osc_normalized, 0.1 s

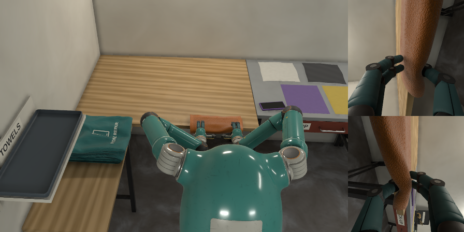R 600 -85 818, 97 0 -23, 23 1 97, 8, tips 0 -12 146, 12 12 147, -12 13 147. L 605 106 814, 98 0 -20, -20 0 -98, 25, tips 0 29 146, 12 -14 147, -12 -11 147. Base. Camera -861 185 2074, 77 4 -63, 5 -100 0

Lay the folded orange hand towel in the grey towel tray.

[0.000, 0.000, 0.000, 0.000, 0.000, 0.000, 1.00, 0.000, 0.000, 0.000, 0.000, -0.009, 0.005, 0.000, -0.006, 0.005, 0.000, 0.000, 0.000, 0.000, 0.000, 0.000, 0.68, 0.000, 0.000, 0.000, 0.000, 0.008, 0.000, 0.000, 0.009, 0.001, 0.000, 0.000, 0.000]
